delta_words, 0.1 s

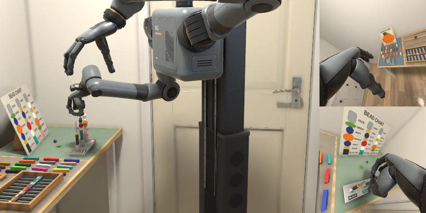R -374 466 1804, -5 100 4, -64 -6 76, 3, tips 17 31 107, 25 58 109, 6 44 66, -13 41 58. L -192 169 1155, -6 100 -1, 92 6 38, 96, tips 17 13 122, 29 -106 123, 6 -107 125, -18 -107 121. Base. Camera 639, -1 23 97, 100 2 0

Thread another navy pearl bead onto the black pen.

R right 1 down 6 near 6 tipaway 0 close 3t501504499i500496498m500500500r500500501 L right 1 B500500500
